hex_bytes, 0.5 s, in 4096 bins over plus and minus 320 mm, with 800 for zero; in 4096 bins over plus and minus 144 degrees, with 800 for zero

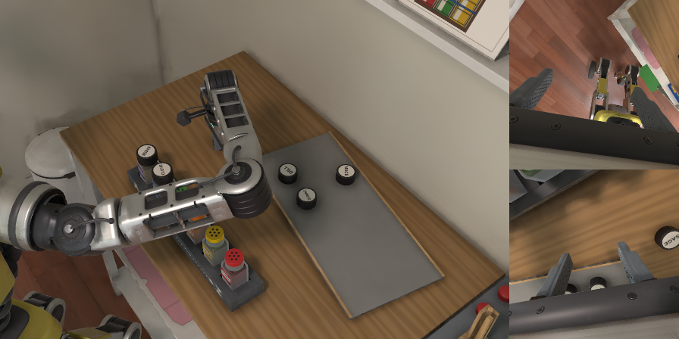R -73 1023 974, -1 100 0, -41 0 91, 64. L -662 804 1087, 0 100 0, 95 0 -31, 110. Base. Camera 1973, 0 74 67, 100 0 0

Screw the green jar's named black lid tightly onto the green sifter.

5717648E07FC80055A6A4800800800800800800000800800800
